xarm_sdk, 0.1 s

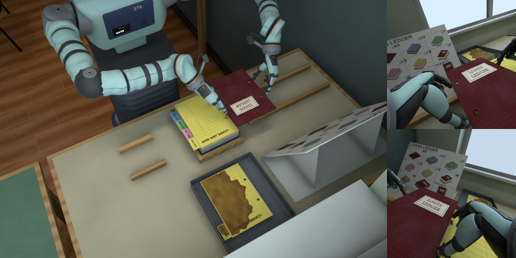R 511 161 894, 1 51 -86, 100 -3 0, 45, tips 7 1 104, 10 80 105, 5 37 61. L 511 328 896, 0 -48 -88, -100 -2 1, 47, tips 12 2 104, 14 -79 105, 5 -37 63. Base. Camera 1136 -219 1809, -52 22 -83, 46 89 -5
right.set_servo_cartesian([511.3, 160.9, 893.9, -179.7, -30.7, 88.2])
right.set_gripper_position(476)
right.move_thumb(6.7, 0.6, 104.3)
right.move_index(9.5, 79.9, 104.6)
right.move_middle(5.3, 36.8, 61.0)
left.set_servo_cartesian([511.2, 328.0, 895.9, 179.7, -28.6, -88.7])
left.set_gripper_position(494)
left.move_thumb(12.0, 1.6, 104.2)
left.move_index(14.1, -79.0, 105.4)
left.move_middle(5.2, -36.6, 62.7)
base.move(0.0, 0.0, 0.0)

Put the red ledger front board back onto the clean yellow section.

right.set_servo_cartesian([509.7, 113.5, 895.3, -179.3, -30.8, 88.4])
right.set_gripper_position(460)
right.move_thumb(13.8, 1.1, 105.1)
right.move_index(13.3, 78.7, 106.1)
right.move_middle(5.3, 36.8, 61.6)
left.set_servo_cartesian([510.3, 273.6, 898.2, 179.7, -29.4, -89.0])
left.set_gripper_position(331)
left.move_thumb(20.5, -1.2, 104.5)
left.move_index(16.0, -75.1, 106.4)
left.move_middle(5.2, -36.6, 62.3)
base.move(0.0, 0.1, 0.0)
